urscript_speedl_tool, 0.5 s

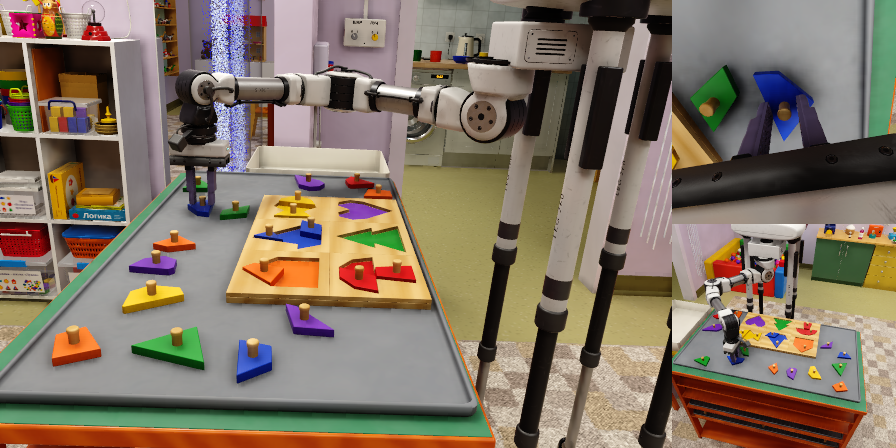R -263 353 1102, 0 100 0, -100 0 3, 28. Base. Camera 388, 1 34 94, 100 -4 0

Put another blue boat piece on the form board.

speedl(in_tool([0.001, -0.001, -0.014, 0.00, 0.00, 0.00]), a=5)
rq_move(255)
set_base([0.000, 0.000, 0.000])
